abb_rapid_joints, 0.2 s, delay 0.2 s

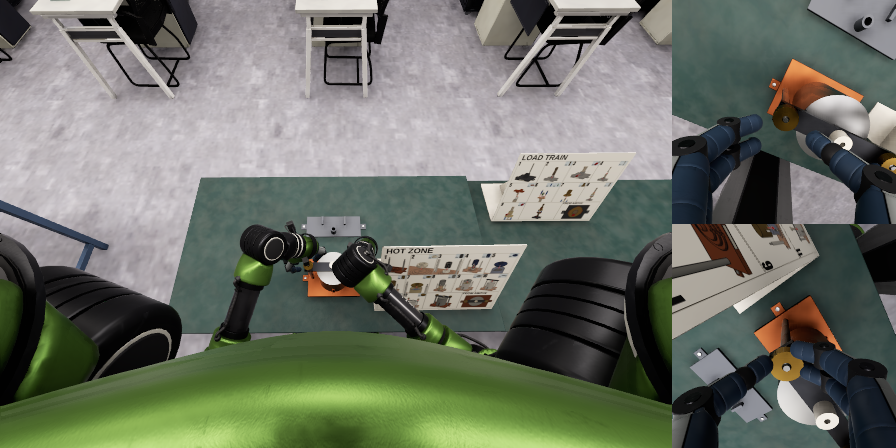R joints -49 -21 126 -39 -93 -110, 301 -76 191, 0 0 -100, -88 47 0, 19, tips 0 -18 143, 12 14 145, -12 21 146. L joints -19 -26 136 30 -83 134, 298 86 232, 0 0 -100, 36 -93 0, 39, tips 0 28 145, 12 -27 147, -12 -28 147. Torso joints 805. Base. Head 0 66. Camera 90 -2 968, 41 0 -91, 0 -100 0
T_ROB_R: MoveAbsJ [-48.8,-21.2,125.9,-39.0,-93.3,-109.7], vmax, fine, tool0;
T_ROB_R: g_MoveTo 18.6;
T_ROB_R: Set_thumb [0.0,-18.3,143.3];
T_ROB_R: Set_index [11.5,14.2,144.7];
T_ROB_R: Set_middle [-11.5,20.6,146.4];
T_ROB_L: MoveAbsJ [-19.4,-25.8,135.9,29.6,-83.0,133.8], vmax, fine, tool0;
T_ROB_L: g_MoveTo 38.7;
T_ROB_L: Set_thumb [0.0,28.3,145.4];
T_ROB_L: Set_index [11.5,-27.5,146.9];
T_ROB_L: Set_middle [-11.5,-27.5,146.5];
Set_torso [805.2];
Set_base [0.0,0.0,0.0];
Set_head [-0.1,65.8];

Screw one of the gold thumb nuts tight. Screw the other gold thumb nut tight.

T_ROB_R: MoveAbsJ [-49.0,-20.7,125.6,-39.1,-93.5,-109.3], vmax, fine, tool0;
T_ROB_R: g_MoveTo 4.0;
T_ROB_R: Set_thumb [0.0,1.2,135.3];
T_ROB_R: Set_index [11.5,6.5,141.8];
T_ROB_R: Set_middle [-11.5,-1.5,138.3];
T_ROB_L: MoveAbsJ [-10.2,-33.8,144.6,33.5,-88.4,126.4], vmax, fine, tool0;
T_ROB_L: g_MoveTo 38.9;
T_ROB_L: Set_thumb [0.0,28.8,145.3];
T_ROB_L: Set_index [11.5,-27.6,146.9];
T_ROB_L: Set_middle [-11.5,-28.1,146.4];
